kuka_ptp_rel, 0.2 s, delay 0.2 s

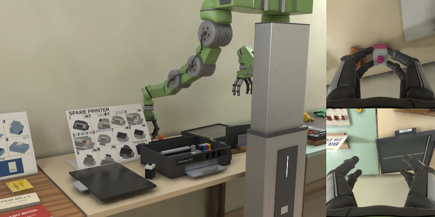R joints 29 -10 85 39 120 149 1, 468 -408 286, 0 0 -100, 0 100 0, 99, tips 19 -58 146, 18 58 146, -18 57 147, -18 -57 146. L joints 0 32 22 24 28 -93 -81, 619 199 63, 0 0 -100, 31 95 0, 26, tips 18 20 147, 18 -23 147, -18 -22 146, -18 21 146. Torso joints 822. Base. Camera -1059 1250 567, 81 -56 -17, -56 -83 0

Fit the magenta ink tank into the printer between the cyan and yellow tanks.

R: PTP_REL {A1 -0.02, A2 0.10, A3 -0.08, A4 -0.05, A5 0.00, A6 -0.02, A7 0.03}
R: GRIP(99.1)
L: PTP_REL {A1 0.00, A2 -1.93, A3 3.72, A4 0.83, A5 1.55, A6 -3.58, A7 1.83}
L: GRIP(11.5)
